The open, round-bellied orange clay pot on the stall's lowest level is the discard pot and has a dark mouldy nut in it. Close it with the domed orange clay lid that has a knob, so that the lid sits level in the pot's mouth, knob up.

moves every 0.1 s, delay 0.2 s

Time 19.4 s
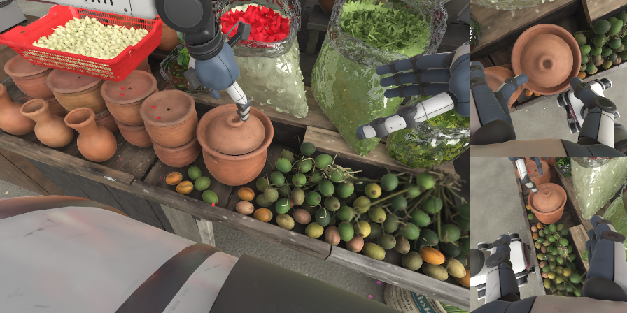C551 R553557330435565539554504584126t500425645i523574647m500574647r477574647e624490241 L492578355522595521568501427071t500546645i523400631m500457646r477400631e402510329

L496494492
hold
hold
hold
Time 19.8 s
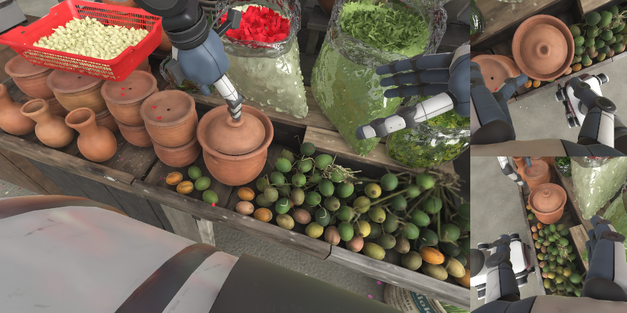C551 R553557330435565539554504584126t500425645i523574647m500574647r477574647e624490241 L488572349522595521568501427070t500545645i523398630m500457646r477398630e397507325

hold
hold
hold
hold
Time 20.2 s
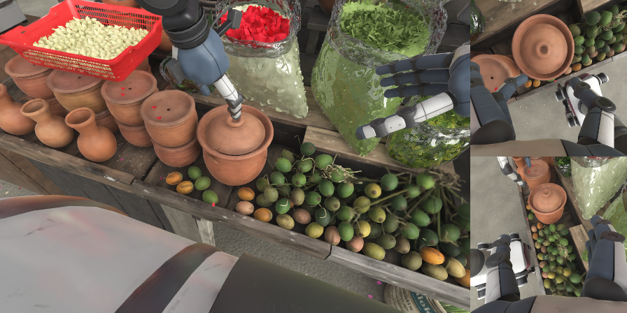C551 R553557330435565539554504584126t500425645i523574647m500574647r477574647e624490241 L488572349521596520568501427070t500545645i523398629m500457646r477398629e398507325

hold
hold
hold
hold
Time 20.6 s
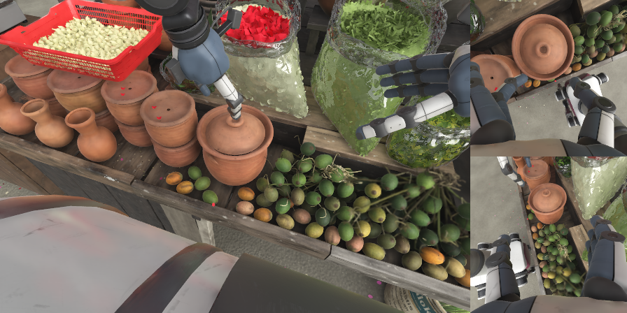C551 R553557330435565539554504584126t500425645i523574647m500574647r477574647e624490241 L488572349521596520568501427070t500545645i523398629m500457646r477398629e398507325

done
